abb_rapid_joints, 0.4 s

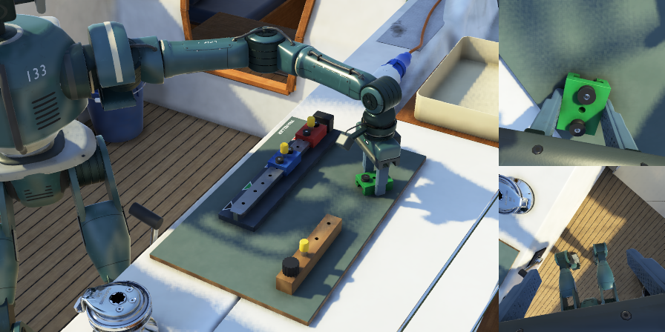R joints 147 10 -124 66 -33 99 -137, 449 -72 344, 0 0 -100, 0 -100 0, 110. L joints 59 88 -57 63 88 -91 -114, 342 687 26, 0 1 -100, -100 -2 0, 46. Torso joints 250. Base. Camera 1438 111 956, -78 22 -59, 29 96 -3
T_ROB_R: MoveAbsJ [146.8,9.9,-123.9,66.2,-32.8,99.3,-136.6], vmax, fine, tool0;
T_ROB_R: g_MoveTo 110.0;
T_ROB_L: MoveAbsJ [59.1,87.9,-57.5,62.8,87.8,-90.7,-114.0], vmax, fine, tool0;
T_ROB_L: g_MoveTo 45.7;
Set_torso [249.7];
Set_base [0.0,0.0,0.0];

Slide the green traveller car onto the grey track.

T_ROB_R: MoveAbsJ [146.8,10.0,-123.9,66.2,-32.8,99.3,-136.6], vmax, fine, tool0;
T_ROB_L: MoveAbsJ [59.5,90.9,-55.9,76.3,89.2,-93.5,-97.0], vmax, fine, tool0;
T_ROB_L: g_MoveTo 35.2;
